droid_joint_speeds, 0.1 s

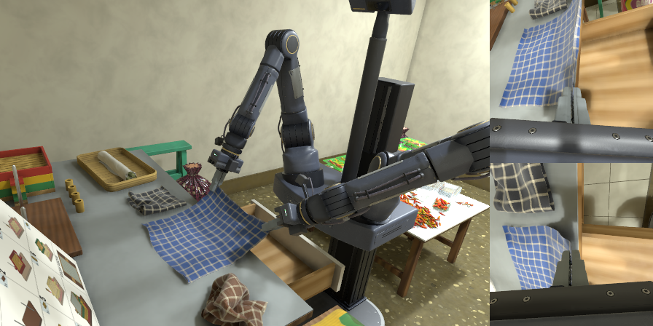R joints -38 23 -36 127 -41 12 130, 440 -186 860, 44 0 -90, -90 -3 -44, 2. L joints 49 40 52 123 -4 13 -109, 439 90 863, 32 -70 -64, -90 -1 -44, 2. Torso joints 444. Base. Camera 997 675 1390, -57 -72 -39, -80 59 7

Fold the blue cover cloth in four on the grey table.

[-0.44, -0.03, -0.45, 0.30, -0.18, -0.19, 0.24, 1.00, 0.17, -0.04, 0.08, 0.26, -0.03, -0.10, -0.03, 1.00, 0.000, 0.000, 0.000, 0.00]
